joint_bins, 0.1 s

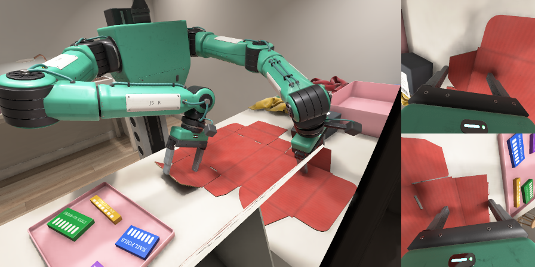R joints 86 35 -101 110 76 -103 77, 513 -207 817, 0 -43 -90, -1 -90 43, 97. L joints 83 0 -95 41 70 -98 41, 757 93 817, 1 43 -90, 0 -90 -43, 95. Torso joints 554. Base. Camera 940 -463 1184, -69 55 -46, 66 75 -9

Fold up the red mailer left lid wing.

130 125 124 126 130 126 129 214 128 124 126 122 127 126 126 208 129 128 128 128
